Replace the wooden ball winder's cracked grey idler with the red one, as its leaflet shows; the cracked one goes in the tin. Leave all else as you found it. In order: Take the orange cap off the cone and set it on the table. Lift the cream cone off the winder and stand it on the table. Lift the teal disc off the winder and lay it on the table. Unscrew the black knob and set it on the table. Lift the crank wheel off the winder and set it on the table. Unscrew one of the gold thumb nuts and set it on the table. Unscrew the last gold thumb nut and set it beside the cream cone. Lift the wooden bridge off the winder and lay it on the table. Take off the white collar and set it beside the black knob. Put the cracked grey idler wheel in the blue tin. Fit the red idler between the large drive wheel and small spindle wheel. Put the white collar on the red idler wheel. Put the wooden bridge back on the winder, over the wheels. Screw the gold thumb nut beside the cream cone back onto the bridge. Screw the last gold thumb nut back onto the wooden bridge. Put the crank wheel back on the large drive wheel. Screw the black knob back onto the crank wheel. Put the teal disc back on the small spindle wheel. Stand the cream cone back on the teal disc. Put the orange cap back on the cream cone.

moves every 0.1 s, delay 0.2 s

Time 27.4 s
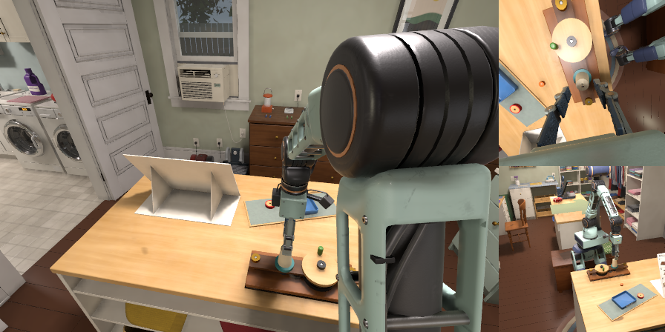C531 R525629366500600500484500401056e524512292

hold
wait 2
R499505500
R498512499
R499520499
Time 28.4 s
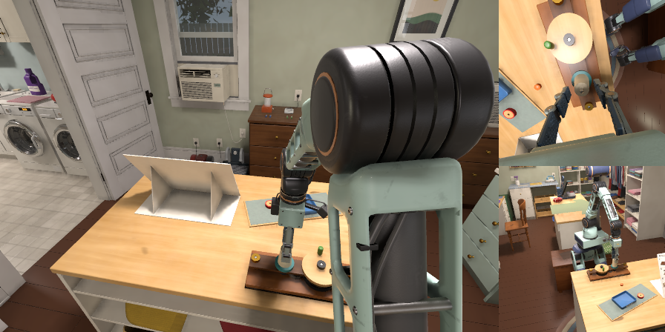C531 R525637366500600500484500401056e523514297

hold
hold
R500500500500500500469
hold
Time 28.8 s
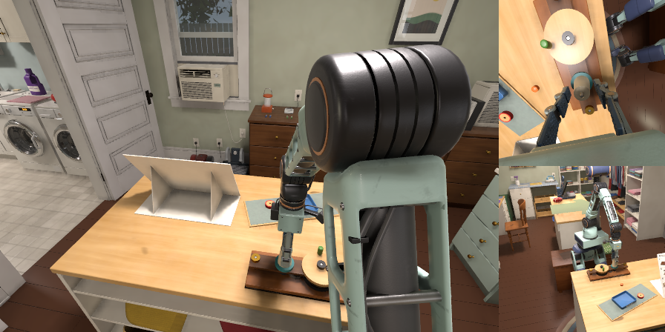C531 R525640366500600500484500401056e523515299

hold
hold
hold
hold
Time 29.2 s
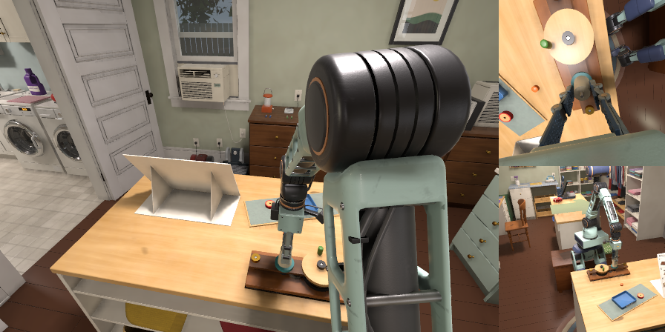C531 R525640366500600500484500401037e523515299

hold
hold
hold
hold
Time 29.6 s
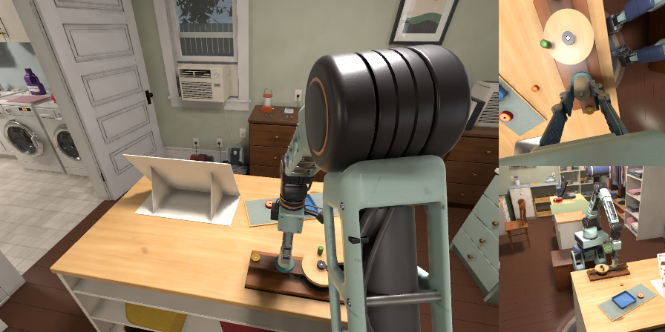C531 R525640366500600500484500401036e523515299

R500486500
R500470500
R500455500
R498450501
R491462501
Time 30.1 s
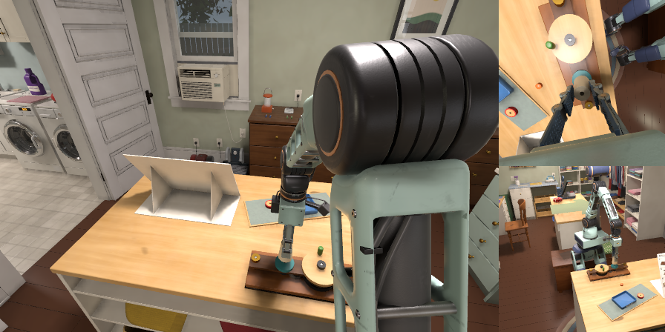C531 R525631366500600500484500401036e524513295

R480483503
R467503505
R456518507
R451529506
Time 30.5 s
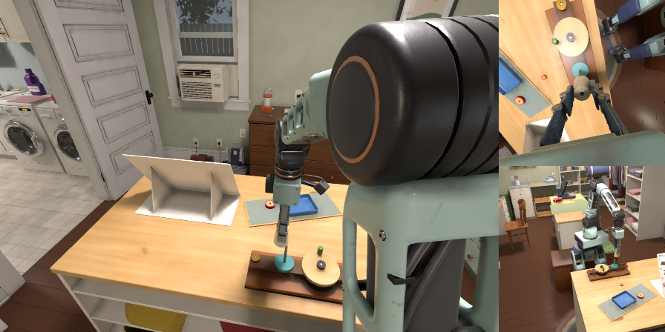C531 R519618367500600500484500401036e525510288

R452533506
R456535506
R457538506
R460541505
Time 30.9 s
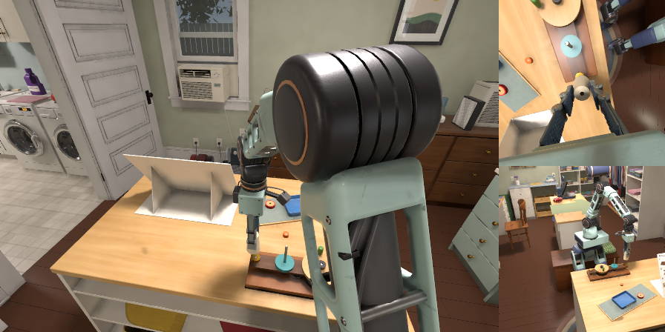C531 R498631370501600499484499401036e517515296

R465541504
R476537503
R487529502
R495518501
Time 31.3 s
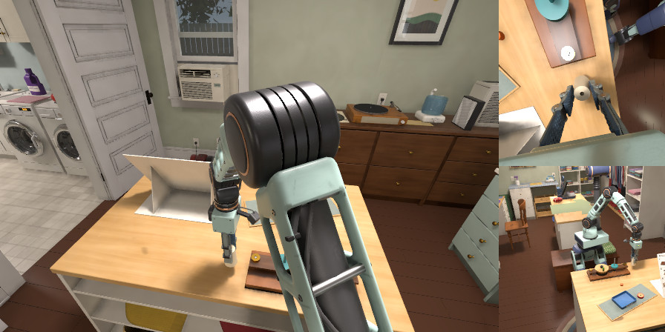C531 R482649372501600499484499401036e506523307

R499510500
R500506499
R500504499
R500502500
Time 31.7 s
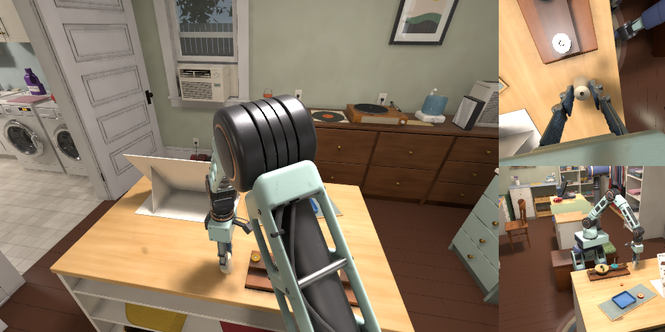C531 R480656372500600500484500401036e502528311

R500501501500499500520
hold
hold
hold
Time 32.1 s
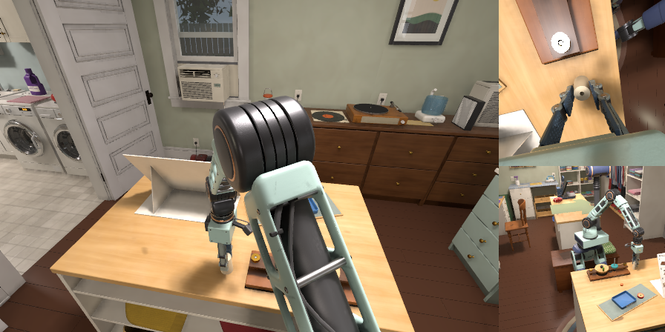C531 R480657372500600500485500401039e502528312

hold
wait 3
R500495500
R500488500
R500479500
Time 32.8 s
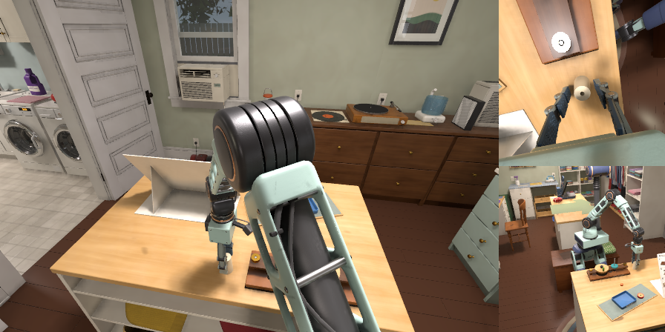C531 R480657372500600500485500401056e502528312

R502471499500500500518
R510463499e516483483
R521458497
R535462496
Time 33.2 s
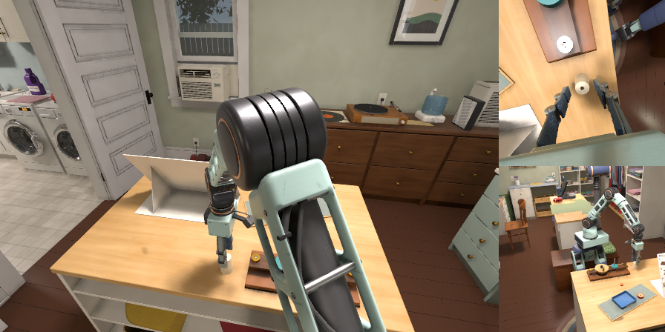C531 R480648372500600500485500401058e504524307

R544468495
R550474494
R552479493
R552486493
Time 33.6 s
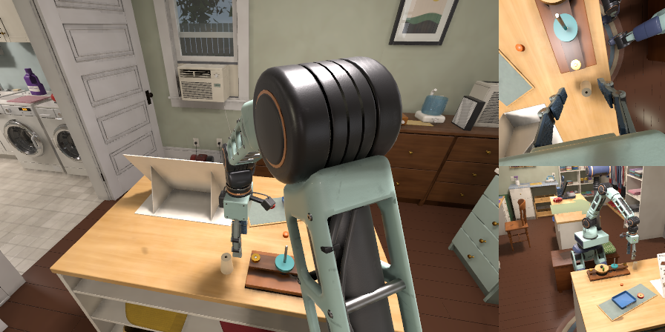C531 R494632370500600501485500401074e514516298

R552492493
R542502495
R530512497
R515528499
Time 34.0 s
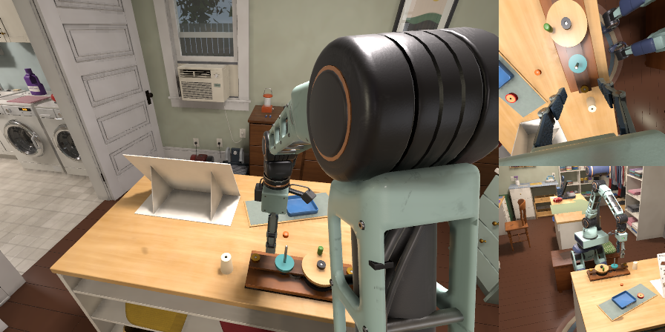C531 R517625367500600500485500401074e523512291

R504539499
R499536500
R500526500
R501516499
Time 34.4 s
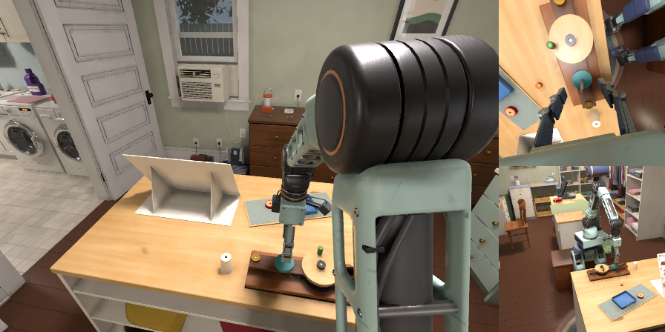C531 R525636367500600500485500401074e524514296

R500509499
hold
R500501500
hold
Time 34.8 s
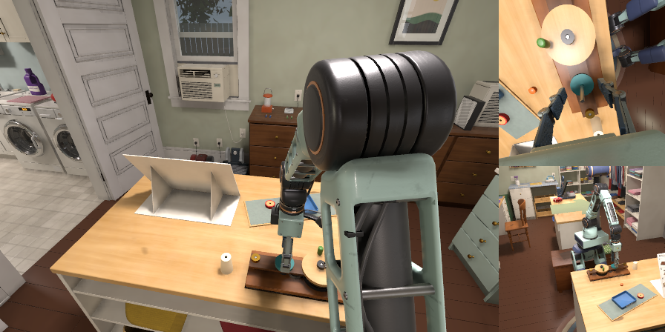C531 R525644366500600500485500401074e523516301

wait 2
R500506500
R500512500
R500512501
R500508500
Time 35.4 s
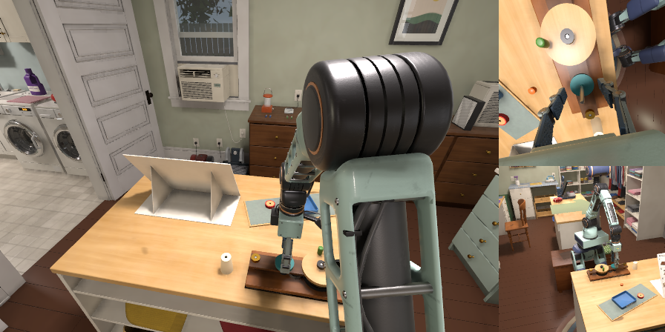C531 R525645367500600500485500401074e523516302

R500504500
R499502500
hold
hold
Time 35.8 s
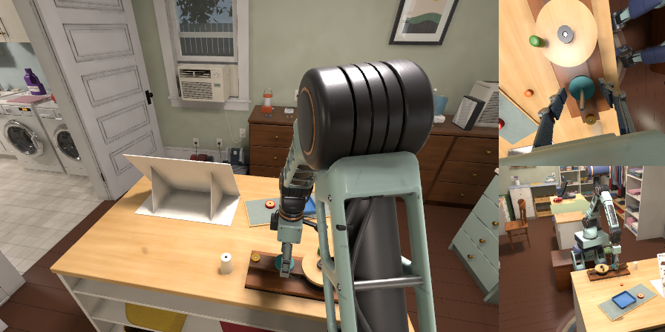C531 R525649367500600500485500401074e523518304

R500500500500500500470
hold
hold
hold
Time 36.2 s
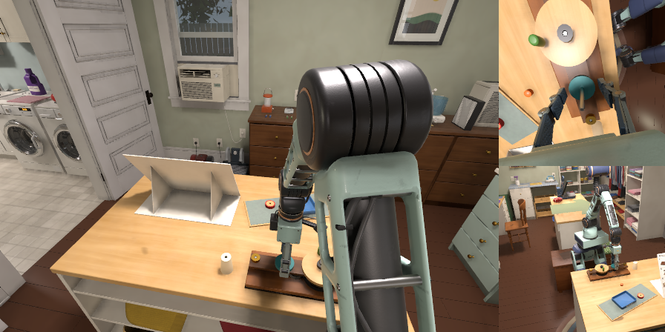C531 R525650367500600500485500401071e522518305

hold
hold
hold
hold
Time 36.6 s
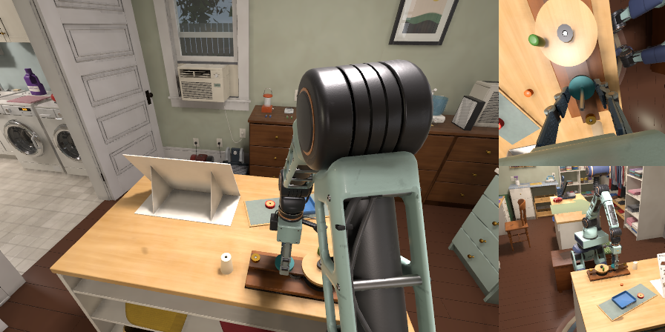C531 R525650367500600500485500401056e522518305

R500493500
R500484500
R500472500
R500462500
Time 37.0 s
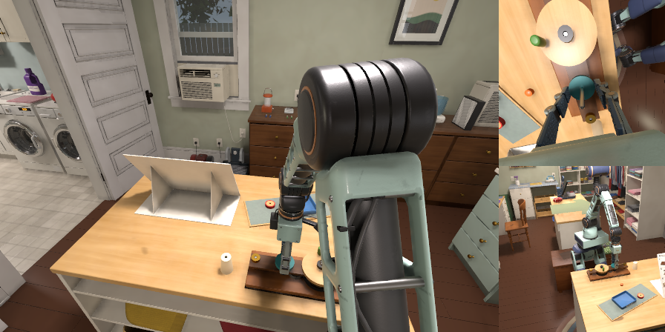C531 R525646367500600500485500401056e523517302

R500458500
R501459501
R504468507
R510480515
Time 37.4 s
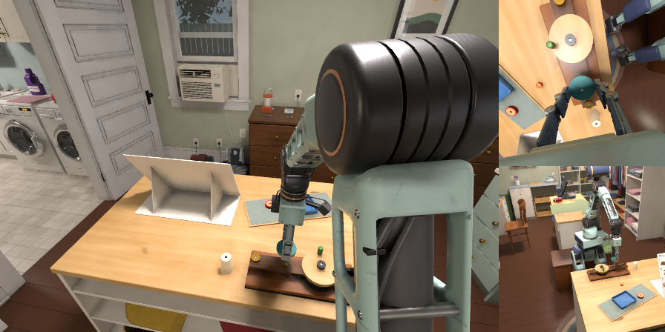C531 R525629367500600500485500401056e525512292

R518499526
R523515536500501501500
R525528539
R525534537
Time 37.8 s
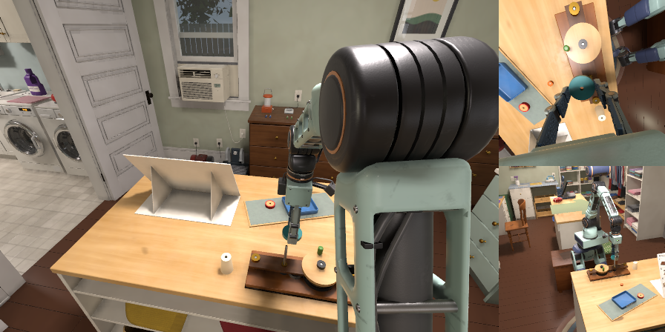C531 R531625375500600499485499401056e525513296

R523539534
R520542531
R518545526
R514546521
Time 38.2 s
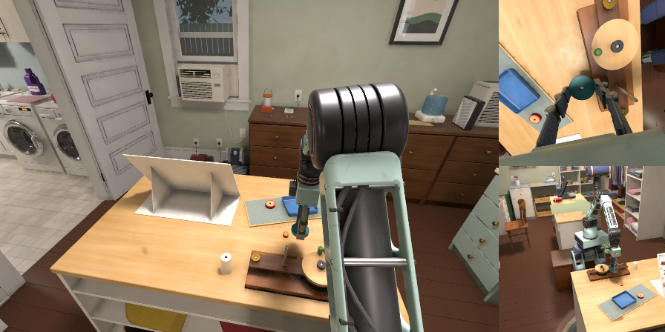C531 R542643392499600499484499401056e528528319

R509541514
R504531507
R501519502
R500510500
